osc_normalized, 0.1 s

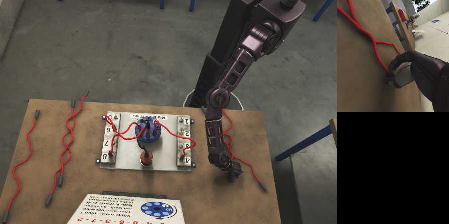R 389 -520 834, 28 -14 -95, 62 78 7, 29, tips 12 19 104, 20 60 105, 6 62 105, -8 34 54, -18 33 47. Base. Camera 299 -1014 2069, -27 36 -90, 69 72 8

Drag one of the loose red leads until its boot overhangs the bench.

[0.000, 0.000, 0.000, 0.000, 0.000, 0.000, 0.08, 0.000, 0.000, 0.000, 0.001, -0.013, 0.000, 0.000, 0.000, 0.000, 0.000, 0.000, 0.000, 0.000, 0.000, 0.000, 0.000, 0.000, 0.000]
